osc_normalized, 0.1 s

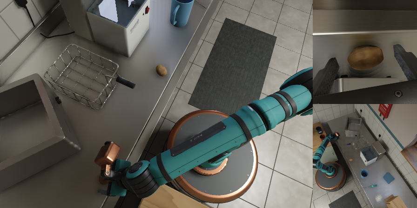R 613 -11 920, 58 -28 -76, 44 90 0, 90. Camera 497 93 1744, -18 -36 -92, -94 33 6

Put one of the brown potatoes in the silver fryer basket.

[-0.001, -0.003, -0.001, 0.000, 0.000, 0.000, -0.49]
